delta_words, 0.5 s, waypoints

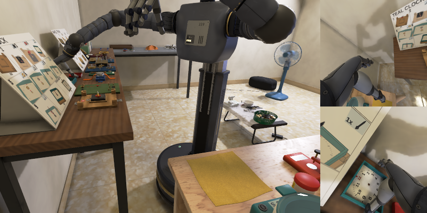R -526 276 966, -1 100 0, -98 -1 -19, 96, tips 15 -36 106, 21 130 107, 4 130 108, -12 131 104, -31 125 83. L -35 13 526, 0 100 0, 69 0 72, 96, tips 15 12 123, 21 -106 124, 4 -106 125, -13 -107 122, -28 -104 102. Base. Camera 1166, 1 40 92, 100 -2 0

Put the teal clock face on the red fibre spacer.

R down 13 tipaway 0t499500500i500500500m500500500r500500500l500500500 L right 0 B500500500
